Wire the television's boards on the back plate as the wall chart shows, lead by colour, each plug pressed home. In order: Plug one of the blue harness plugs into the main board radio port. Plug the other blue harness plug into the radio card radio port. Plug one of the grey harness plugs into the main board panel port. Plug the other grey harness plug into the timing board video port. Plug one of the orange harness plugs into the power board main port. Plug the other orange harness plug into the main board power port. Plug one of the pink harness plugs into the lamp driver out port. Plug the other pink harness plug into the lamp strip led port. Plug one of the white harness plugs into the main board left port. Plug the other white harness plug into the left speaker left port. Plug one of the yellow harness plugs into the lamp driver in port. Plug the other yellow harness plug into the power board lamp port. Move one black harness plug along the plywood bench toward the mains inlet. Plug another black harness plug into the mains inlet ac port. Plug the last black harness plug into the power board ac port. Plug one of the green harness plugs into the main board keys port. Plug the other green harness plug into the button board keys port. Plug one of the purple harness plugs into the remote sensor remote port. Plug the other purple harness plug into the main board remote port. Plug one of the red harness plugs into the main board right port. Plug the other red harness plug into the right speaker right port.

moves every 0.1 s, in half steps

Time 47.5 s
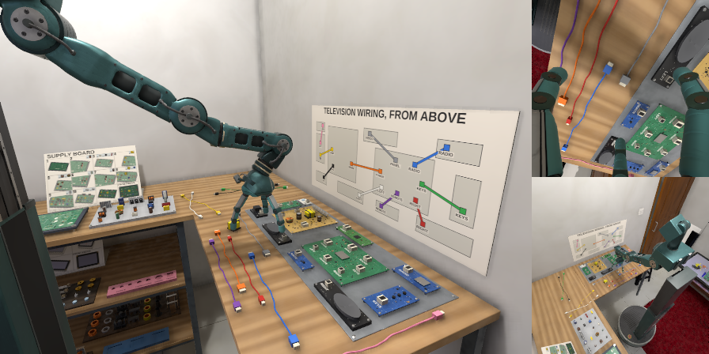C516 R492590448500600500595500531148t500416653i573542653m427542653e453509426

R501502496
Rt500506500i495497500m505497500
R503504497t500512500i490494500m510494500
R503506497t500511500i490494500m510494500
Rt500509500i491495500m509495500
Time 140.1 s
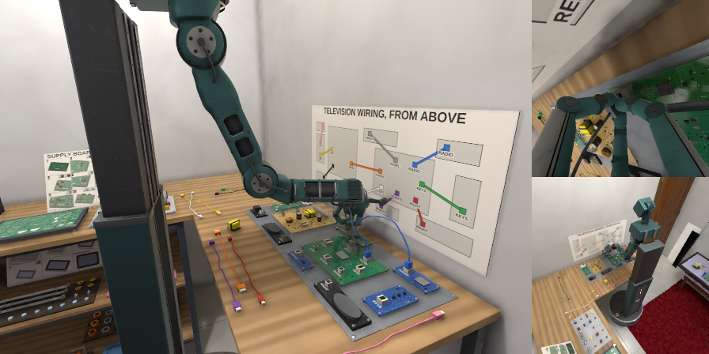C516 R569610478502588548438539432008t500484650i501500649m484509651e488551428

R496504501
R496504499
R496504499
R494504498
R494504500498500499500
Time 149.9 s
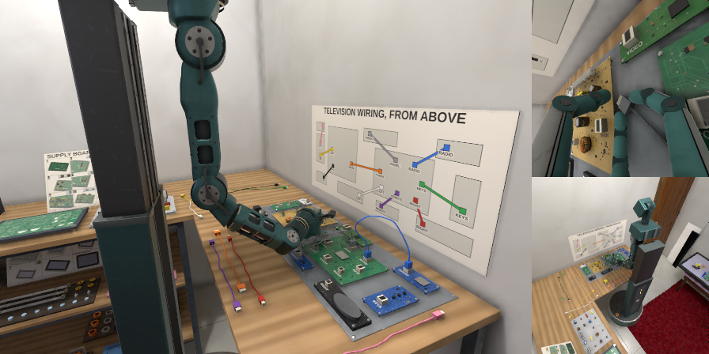C516 R543615479548553570470585456031t500476653i520512652m479512653e456556423

R500502500
hold
hold
Rt500505500i497498501m504498500
hold
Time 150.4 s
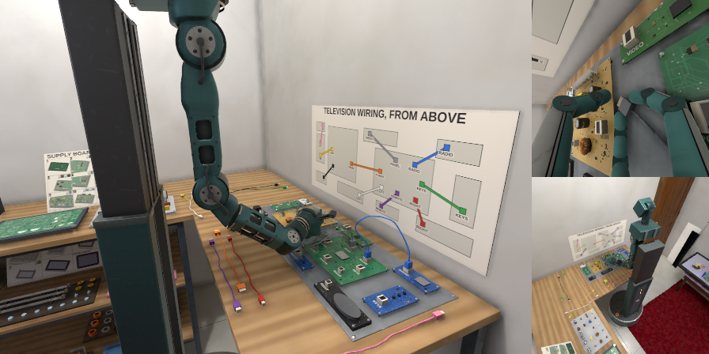C516 R543615479548553570470585456029t500477653i520511652m480512652e456556423

Rt500506500i496498500m504498500
Rt500505500i499500500m500500499
Rt500505500m500500499
Rt500505500
Rt500505499
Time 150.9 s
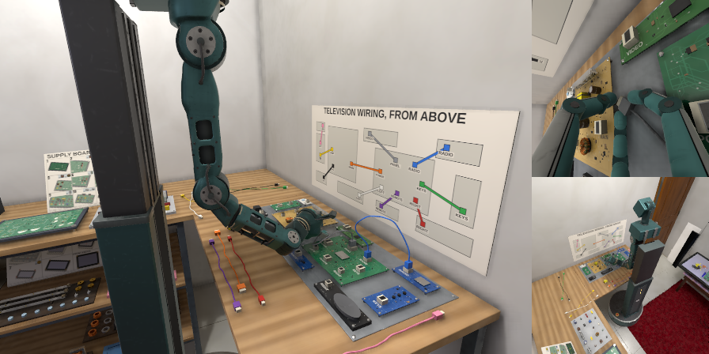C516 R543616479548553570470585457021t500486653i518510653m481511652e456556423

Rt500505500m500500501
Rt500505500
Rt500504500
Rt500505500
Rt500506496i490494495m510494495
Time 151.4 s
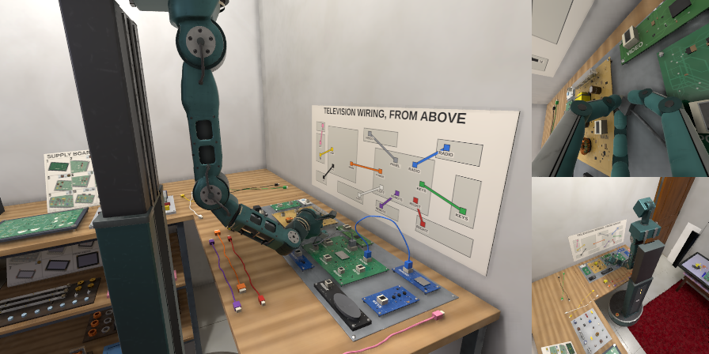C516 R543616479548553570470585457016t500493652i518510653m481511653e456556423

Rt500514490i478487487m522487487
Rt500521483i468481476m532481476
Rt500519486i466480473m534480473
Rt500513491
Ri466481473m534481473
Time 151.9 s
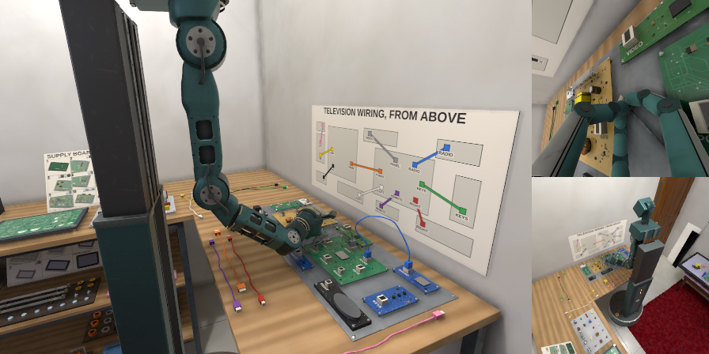C516 R543616479548553570470585457010t500504645i515509651m484509652e456556423

Rm534481473
Rm534481473
Ri466481473m534481473
hold
Rt500511492i466482472m535481472
R496500499i465482472m535481472
Ri465482472m535482472
R496500501i465482472m535482472
Rt500510493i465482472m535482472
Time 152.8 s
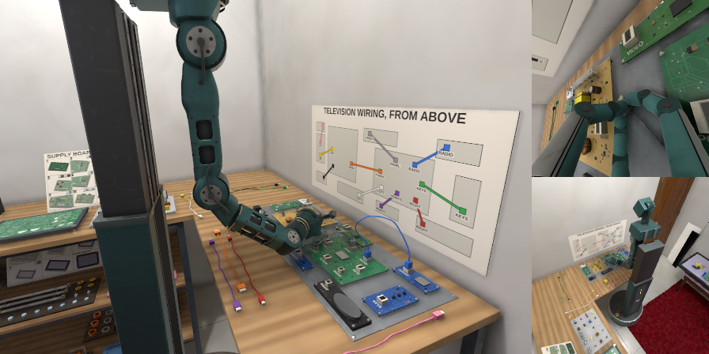C516 R543616479548553570470585457010t500503646i515509651m484509652e456556423

Ri465482472m535482472
Ri465482472m535482472
Rt500492505
Rt500486508
Rt500481510
Rt500484507
